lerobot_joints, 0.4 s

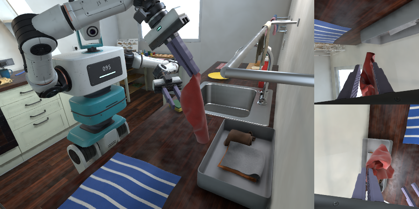R joints 131 19 -103 70 104 -77 143, 613 -73 1290, 56 12 -82, -83 5 -56, 5. L joints 64 52 -70 133 -156 45 56, 509 27 1111, 72 -63 -28, 65 76 0, 34. Torso joints 397. Base. Camera 823 -566 1444, -52 73 -44, 83 55 -6
{"right_j1.pos": 131.2, "right_j2.pos": 18.5, "right_j3.pos": -102.6, "right_j4.pos": 70.3, "right_j5.pos": 104.2, "right_j6.pos": -77.2, "right_j7.pos": 142.6, "right_grip.pos": 4, "left_j1.pos": 63.7, "left_j2.pos": 51.9, "left_j3.pos": -69.6, "left_j4.pos": 133.2, "left_j5.pos": -156.2, "left_j6.pos": 44.8, "left_j7.pos": 56.3, "left_grip.pos": 27, "t1.pos": 396.6, "forward.pos": 0.0, "left.pos": 0.0, "turn_left.pos": 0.0}

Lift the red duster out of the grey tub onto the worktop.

{"right_j1.pos": 131.2, "right_j2.pos": 18.6, "right_j3.pos": -102.6, "right_j4.pos": 70.4, "right_j5.pos": 104.2, "right_j6.pos": -77.1, "right_j7.pos": 142.7, "right_grip.pos": 5, "left_j1.pos": 81.2, "left_j2.pos": 61.1, "left_j3.pos": -89.1, "left_j4.pos": 122.0, "left_j5.pos": -126.7, "left_j6.pos": 12.2, "left_j7.pos": 30.7, "left_grip.pos": 27, "t1.pos": 397.3, "forward.pos": -0.1, "left.pos": -0.1, "turn_left.pos": 0.0}
